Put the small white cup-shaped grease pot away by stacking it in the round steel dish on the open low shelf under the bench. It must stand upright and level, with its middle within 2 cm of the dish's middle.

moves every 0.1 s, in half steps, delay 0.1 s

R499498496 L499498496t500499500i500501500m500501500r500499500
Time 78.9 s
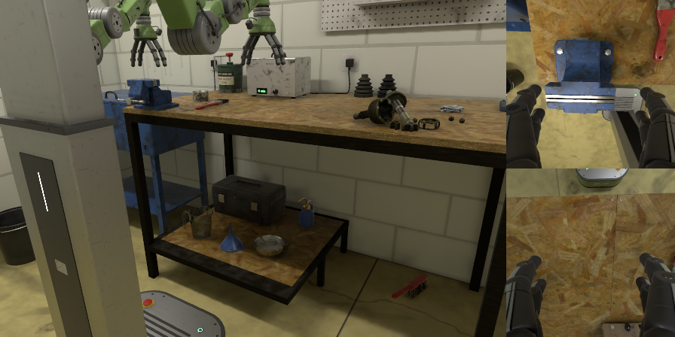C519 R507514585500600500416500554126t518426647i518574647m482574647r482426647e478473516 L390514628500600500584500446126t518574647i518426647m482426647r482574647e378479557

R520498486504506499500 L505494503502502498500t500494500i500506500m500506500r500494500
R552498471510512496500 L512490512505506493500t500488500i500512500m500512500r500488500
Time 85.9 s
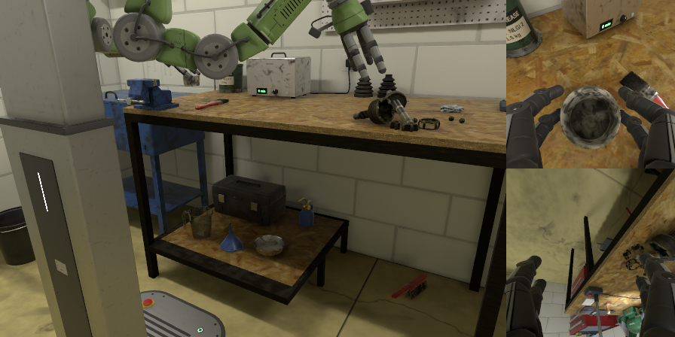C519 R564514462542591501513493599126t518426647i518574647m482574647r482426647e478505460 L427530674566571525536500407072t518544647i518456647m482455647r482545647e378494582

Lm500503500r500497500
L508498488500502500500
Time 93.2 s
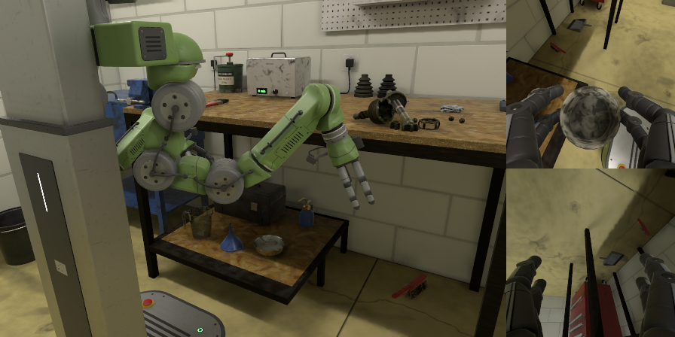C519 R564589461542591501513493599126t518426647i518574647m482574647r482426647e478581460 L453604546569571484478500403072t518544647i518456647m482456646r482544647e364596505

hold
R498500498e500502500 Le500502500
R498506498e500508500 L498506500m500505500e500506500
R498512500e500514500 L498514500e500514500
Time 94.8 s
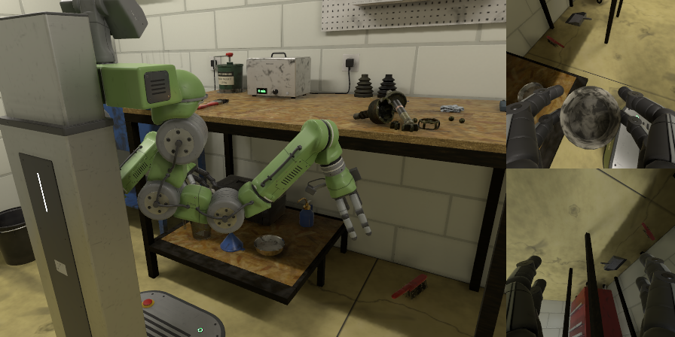C519 R564612461542591501513493599126t518426647i518574647m482574647r482426647e478603460 L453626546569571485478500403072t518544647i518456647m482456646r482544647e364617505

R500538500e500540500 L498538498e500540500
R500538498e502538500 L498538500e500538500
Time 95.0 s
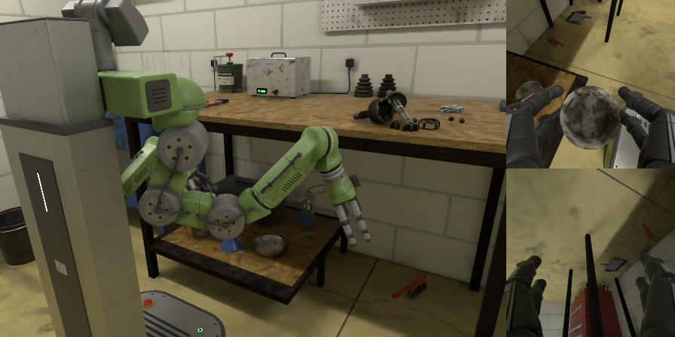C519 R564617461542591501513493599126t518426647i518574647m482574647r482426647e478609460 L453631546569571484478500403072t518544647i518456647m482456646r482544647e364623505

R498538498e500540500 L500538500e500538500
R498538500e500540500 L498540500e500540500
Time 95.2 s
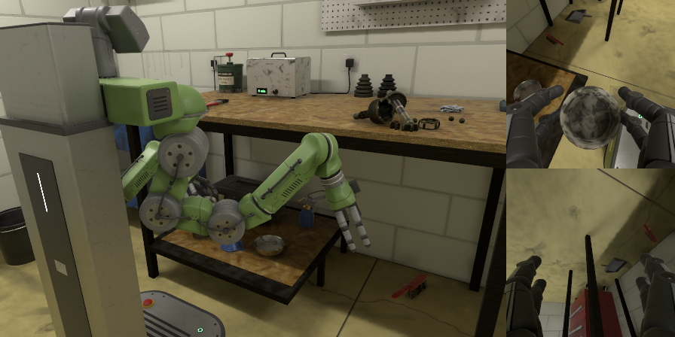C519 R564620461542591501513493599126t518426647i518574647m482574647r482426647e478611460 L453634546569571484478501403072t518544647i518456647m482456646r482544647e364625505

R498538500e500540500 L498540500e500540500
R498540500e500540500 L498540500e500540500
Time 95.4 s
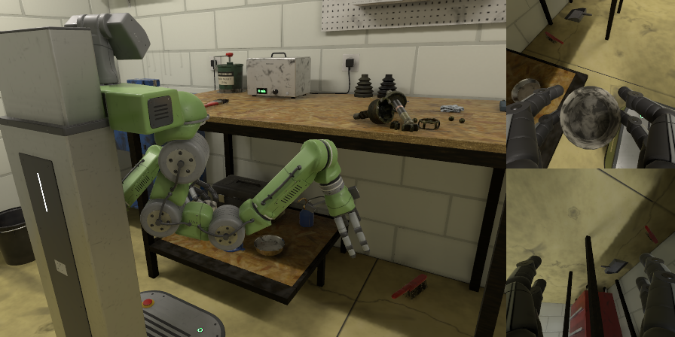C519 R564624461542591501513493599126t518426647i518574647m482574647r482426647e478616460 L453638546569571485478500403072t518544647i518456647m482456646r482544647e364629505

R500540500e500540500 L500540498e500540500
R500540500e500540500 L500540498e500540500
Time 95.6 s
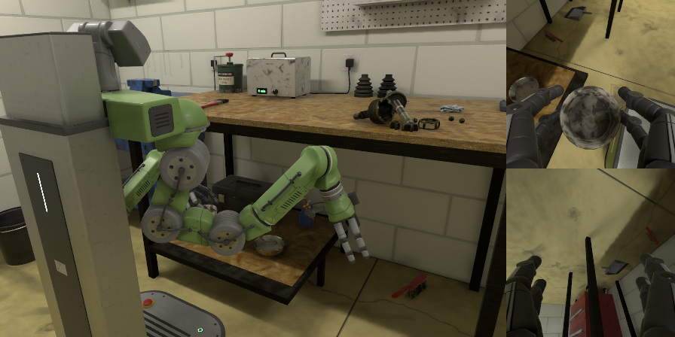C519 R564628461542591501513493599126t518426647i518574647m482574647r482426647e478620460 L453643546569571484478501403072t518544647i518456647m482456646r482544647e364633505

R498534500e502538500 L500536500e500538500
R498534498e500538500 L498536500e500538500
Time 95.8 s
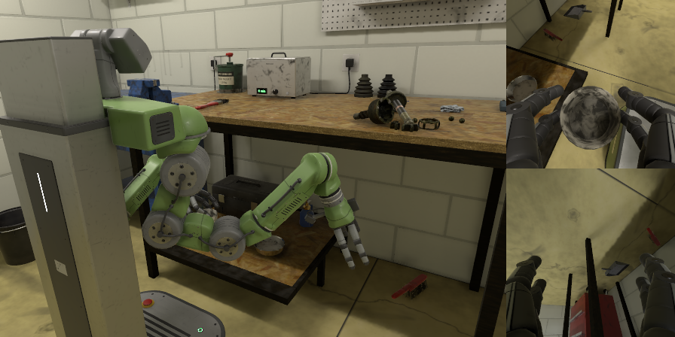C519 R564633461542591501513493599126t518426647i518574647m482574647r482426647e478624460 L453647546569571484478500403072t518544647i518456647m482456646r482544647e364638505

R498538498e500538500 L498538500e500540500
R500540500e500540500 L498540500e500540500
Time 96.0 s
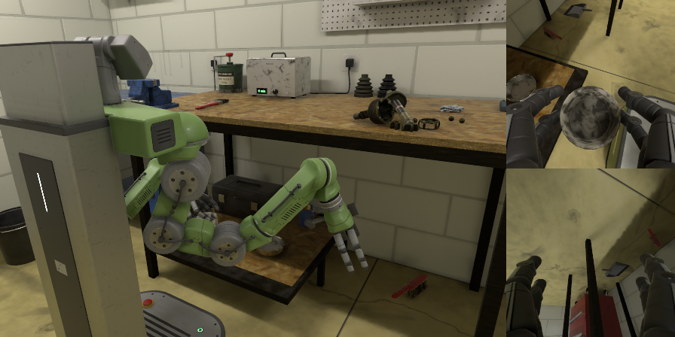C519 R564637461542591501513493599126t518426647i518574647m482574647r482426647e478630460 L453652546569571484478500403072t518544647i518456647m482456646r482544647e364644505

R500538500e500540500 L500538500e500540500
R498538500e500540500 L500538500m500505501e500540500
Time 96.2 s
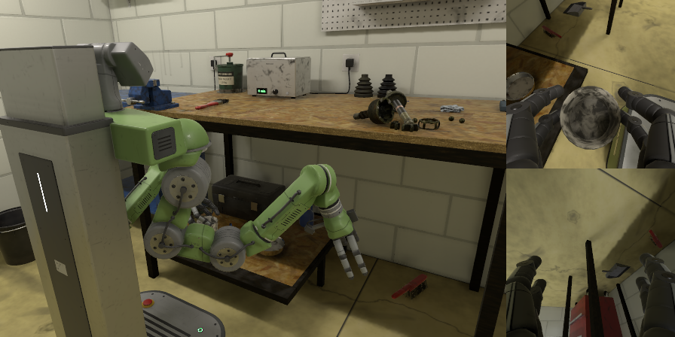C519 R564641461542591501513493599126t518426647i518574647m482574647r482426647e478632460 L453655546569571484478501403072t518544647i518456647m482456646r482544647e364646505

R498538498e500538500 L498538498e500540500
R498536500e500538500 L498538498e500538500
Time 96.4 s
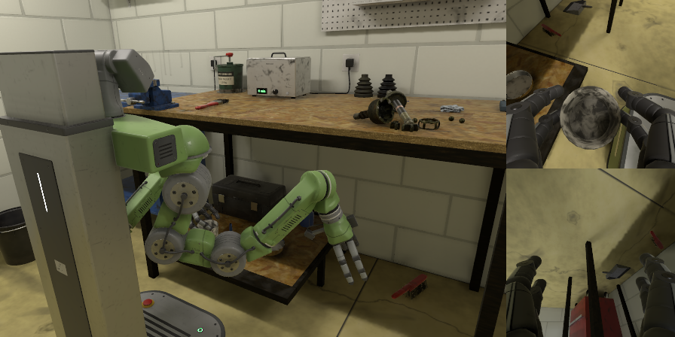C519 R564646461542591501513493599126t518426647i518574647m482574647r482426647e478638460 L453660546569571485478500403072t518544647i518456647m482456647r482544647e364652505

R500536500e500538500 L498536500e500538500
R500534500e502536500 L500534500e500536500
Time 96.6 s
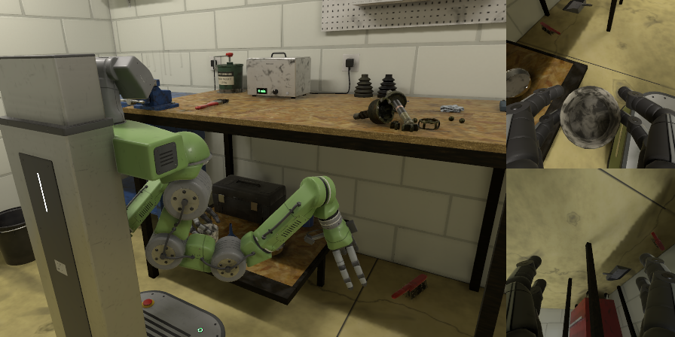C519 R564650461542591501513493599126t518426647i518574647m482574647r482426647e478642460 L453664546569571484478500403072t518544647i518456647m482456647r482544647e364656505

R500534500e500536500 L500534500m500504499e500536500
R498536500e500536500 L500538500e500536500
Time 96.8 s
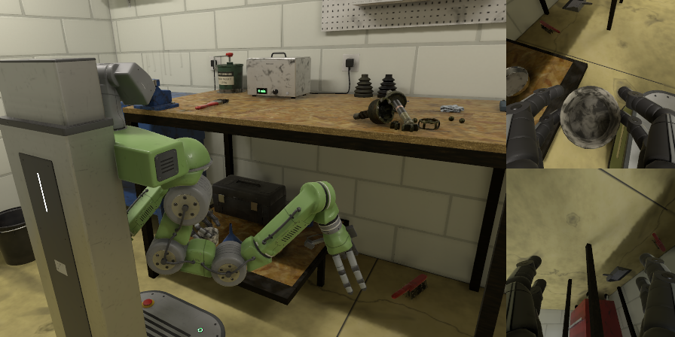C519 R564653461542591501513493599126t518426647i518574647m482574647r482426647e478646460 L453668546569571485478500403072t518544647i518456647m482456647r482544647e364659505

R498534500e500536500 L498536500e500536500
R498534498e500536500 L498534500e500536500
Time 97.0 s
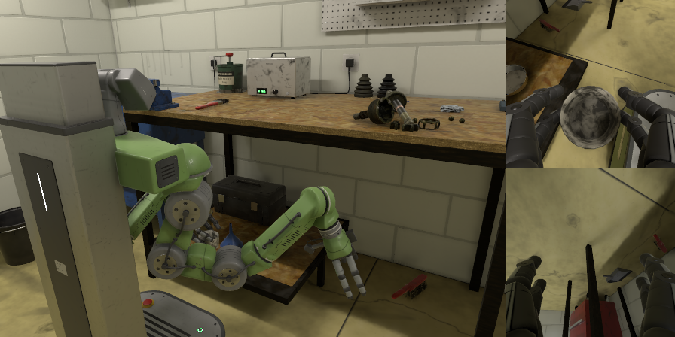C519 R564657461542591501513493599126t518426647i518574647m482574647r482426647e478650460 L453672546569571484478501403072t518544647i518456647m482456647r482544647e364663505

R500532498e500534500 L500532500e500536500
R500536500e500536500 L500536500e500536500
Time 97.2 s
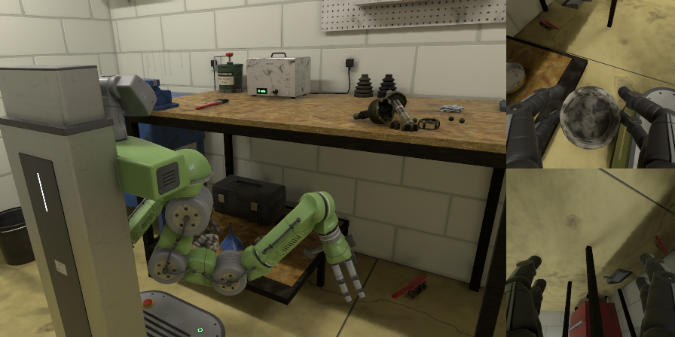C519 R564660461542591501513493599126t518426647i518574647m482574647r482426647e478651460 L453674546569571484478500403072t518544647i518456647m482456647r482544647e364665505

R500536500e500536500 L500536500e500536500
R498534500e500536500 L498534500r500495500e500536500
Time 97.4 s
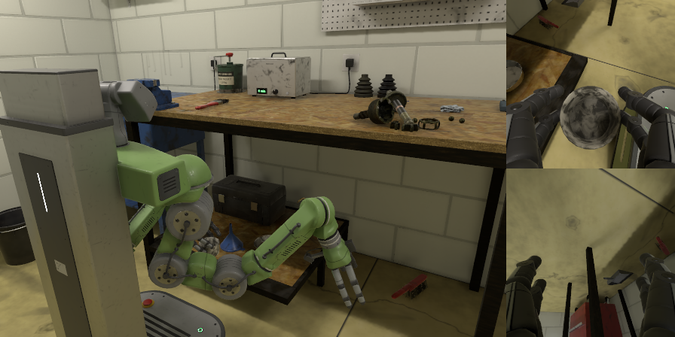C519 R564665461542591501513493599126t518426647i518574647m482574647r482426647e478657460 L453679546569571484478500403072t518544647i518456647m482456647r482544647e364670505

R498532500e500536500 L498534498e500536500
R498530500e502534500 L498532498e500534500
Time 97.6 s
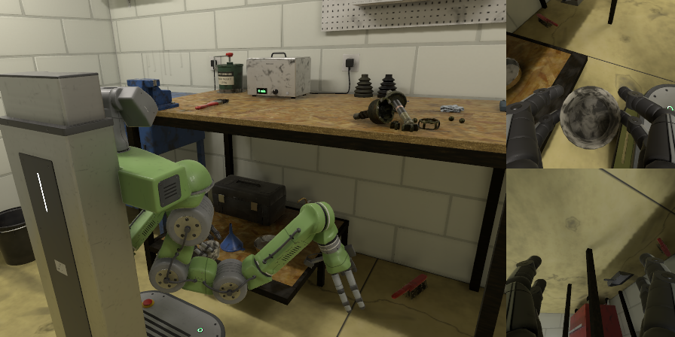C519 R564668461542591501513493599126t518426647i518574647m482574647r482426647e478659460 L453682546569571484478500403072t518544647i518456647m482456647r482544647e364672505

R500526500e502530500 L500528500e503534504
R500520498e504524501 L500520500e505530505
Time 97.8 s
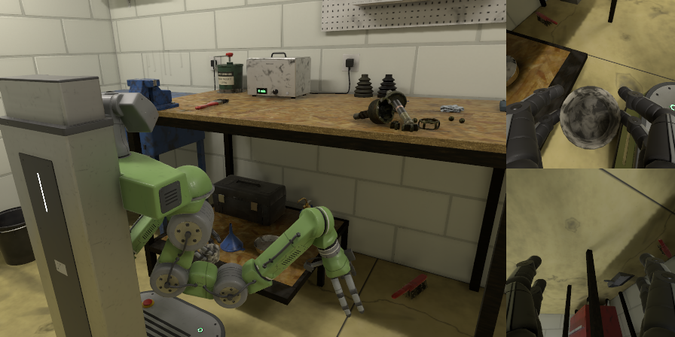C519 R564671461542591501513493599126t518426647i518574647m482574647r482426647e478662460 L453685546569571484478500403072t518544647i518456647m482456647r482544647e364676505

R500512498e502516502 L500510500e503518504
Le500504500
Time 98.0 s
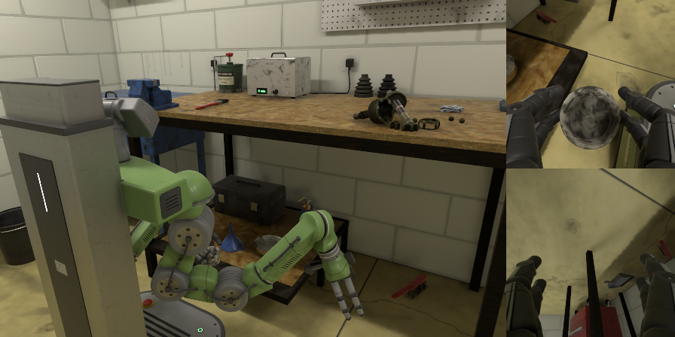C519 R564674461542591501513493599126t518426647i518574647m482574647r482426647e479666460 L453688546569571484478500403072t518544647i518456647m482456647r482544647e364680505

Re500500502 Le500500500
hold
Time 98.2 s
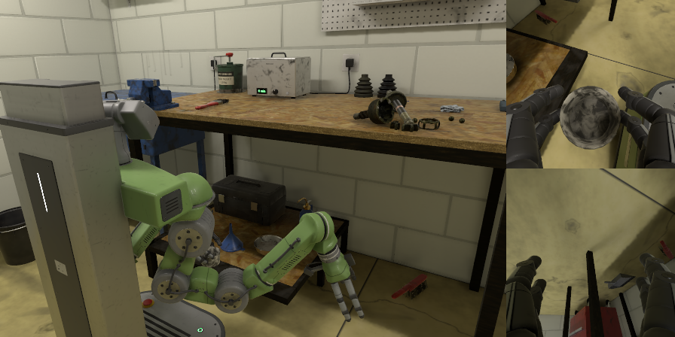C519 R564674461542591501513493599126t518426647i518574647m482574647r482426647e479666460 L453688546569571485478501403072t518544647i518456647m482456647r482544647e364680505

R498500500 Lm500505499
hold
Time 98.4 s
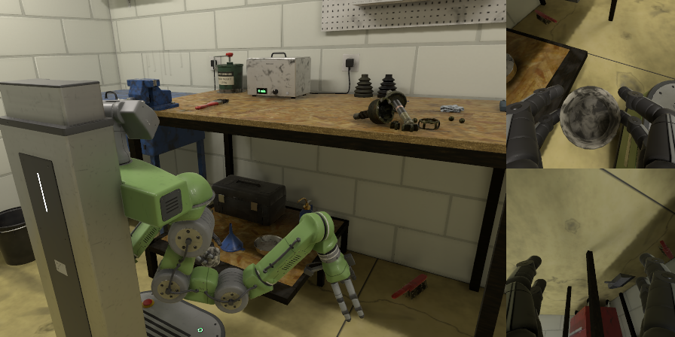C519 R564674461542591501513493599126t518426647i518574647m482574647r482426647e479666460 L453688546569571484478500403072t518544647i518456647m482456647r482544647e364680505

L504502510500498500500
L518508535500490500500
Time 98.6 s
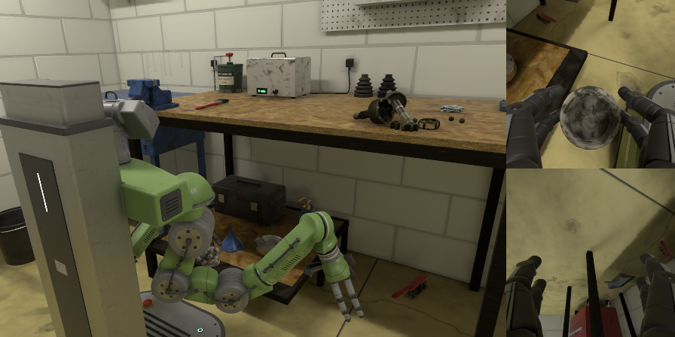C519 R564674461542591501513493599126t518426647i518574647m482574647r482426647e478666460 L453688546569571485478500403072t518544647i518456647m482456646r482544647e364680505

L535514561500480500500
L548516581500472498500
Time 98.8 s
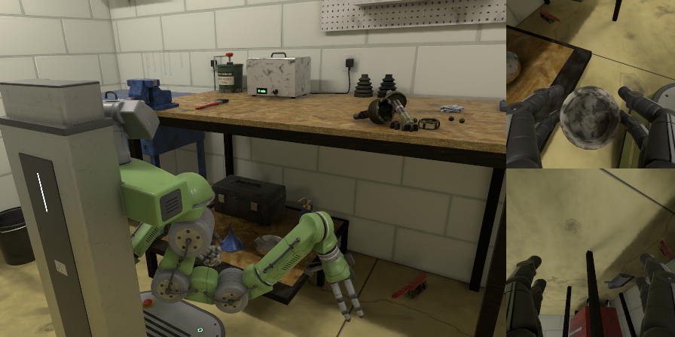C519 R564674461542591501513493599126t518426647i518574647m482574647r482426647e478666460 L457689552570571489484500401072t518544647i518456647m482456646r482544647e368681509

L554518592500468498500m500504500r500496500
L555520598500468500500
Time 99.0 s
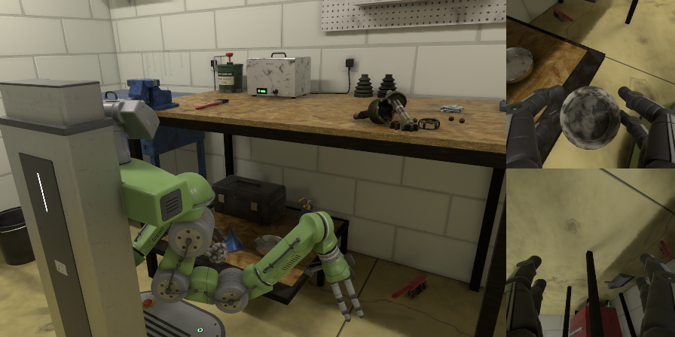C519 R564674461542591501513493599126t518426647i518574647m482574647r482426647e478666460 L463691562571570496495500400072t518544647i518456647m482456646r482544647e372682514

L555518598502468500500m500504501
L557518598502466500500
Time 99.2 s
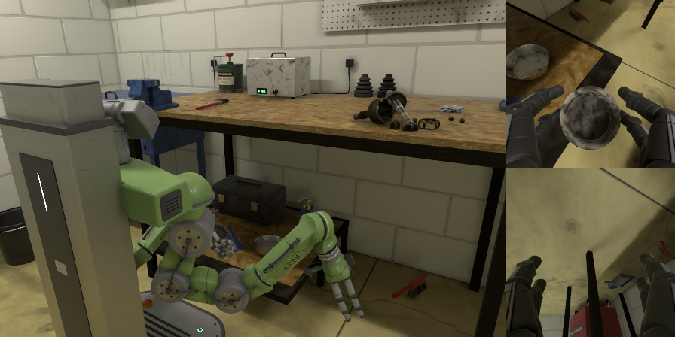C519 R564674461542591501513493599126t518426647i518574647m482574647r482426647e478666460 L469693572571571503505499400072t518544647i518456647m482456646r482544647e377682519

L557518598502466500500
L557520596502466500500m500505500
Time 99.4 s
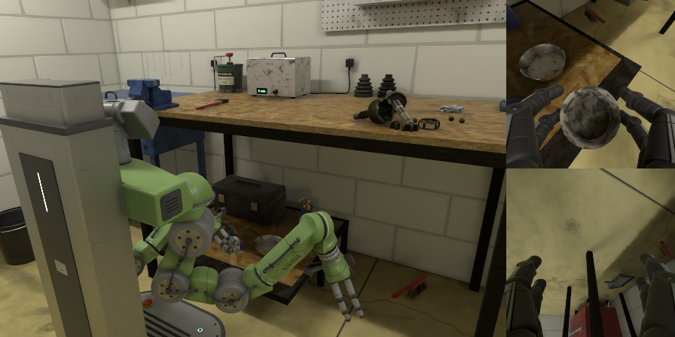C519 R564674461542591501513493599126t518426647i518574647m482574647r482426647e478666460 L473695580570571510514499401072t518544647i518456647m482456647r482544647e379682522

L555520596502468500500
L555518596502468498500
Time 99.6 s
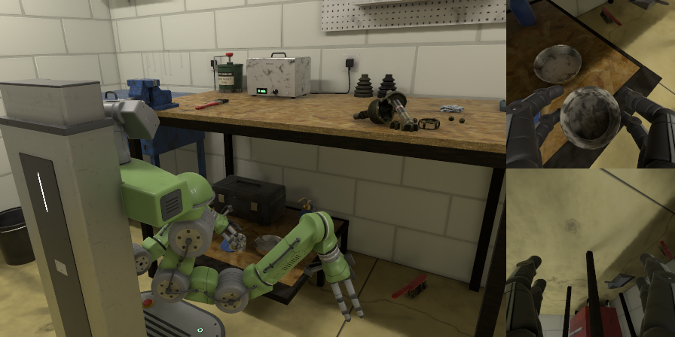C519 R564674461542591501513493599126t518426647i518574647m482574647r482426647e478666460 L480698592568571519528499404072t518544647i518456647m482456647r482544647e388681529

L554516592502468498500e553492548
L548514579502472500500e550490540
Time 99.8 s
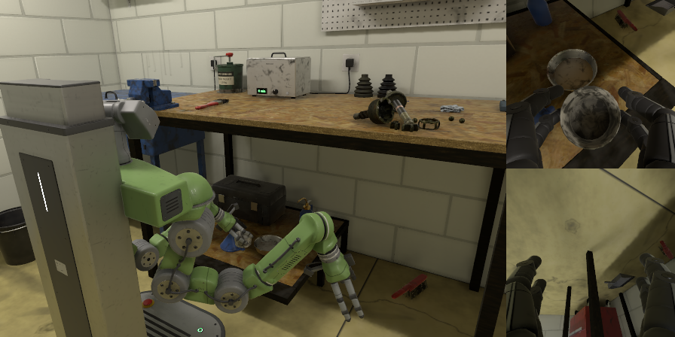C519 R564674461542591501513493599126t518426647i518574647m482574647r482426647e478666460 L486699602566571526538499407072t518544647i518456647m482456647r482544647e393680535

L537510561502478500500e540490530
L518504533e521492515
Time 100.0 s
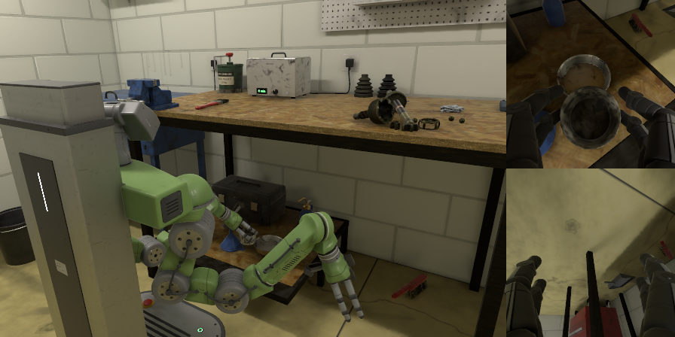C519 R564674461542591501513493599126t518426647i518574647m482574647r482426647e479666460 L489701608564571530544500410072t518544647i518456647m482456647r482544647e396679537

Le507500503
hold
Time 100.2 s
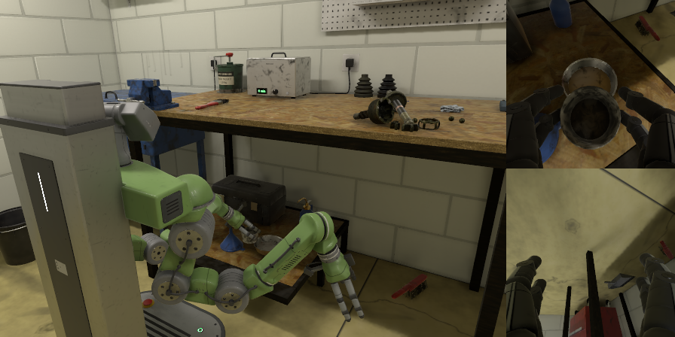C519 R564674461542591501513493599126t518426647i518574647m482574647r482426647e479666460 L491701611563571532546500411072t518544647i518456647m482456647r482544647e398678539

hold
L500498500m500505499
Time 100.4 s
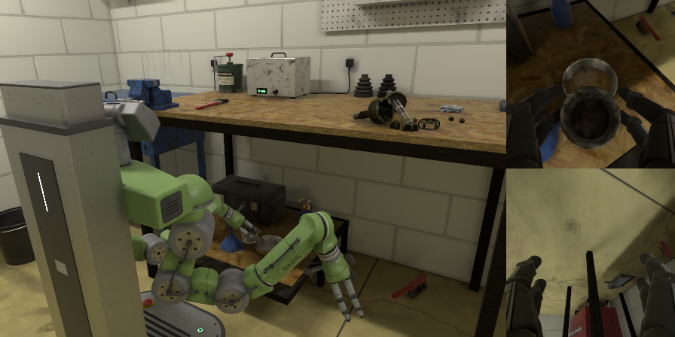C519 R564674461542591501513493599126t518426647i518574647m482574647r482426647e479666460 L491701611563571533546500411072t518544647i518456647m482456647r482544647e398679539

hold
L516502509500498500500
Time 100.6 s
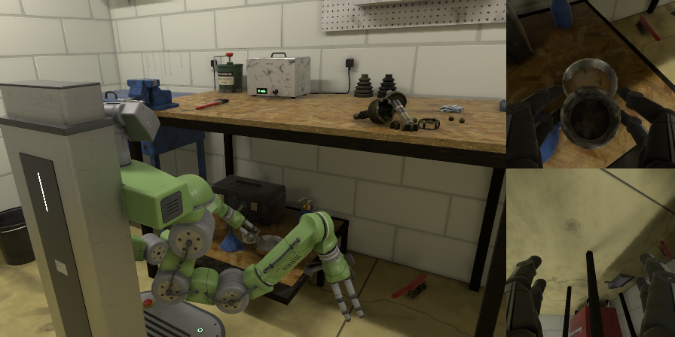C519 R564674461542591501513493599126t518426647i518574647m482574647r482426647e479666460 L491701611563571533546500411072t518544647i518456647m482456647r482544647e398679539

L538508522
L558512533r500495500
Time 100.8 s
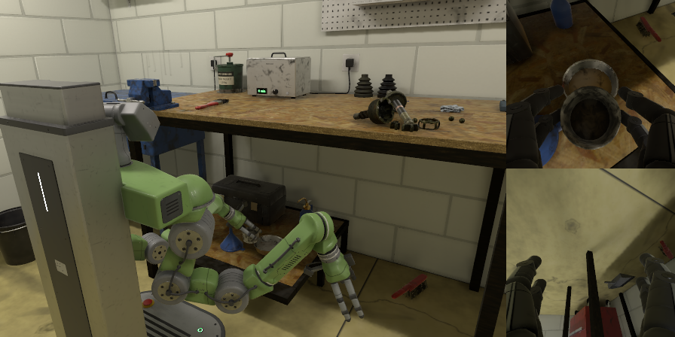C519 R564674461542591501513493599126t518426647i518574647m482574647r482426647e479666460 L495702613562571533547500412072t518544647i518456647m482456646r482544647e401677541

L567516537m500504500
L567520537
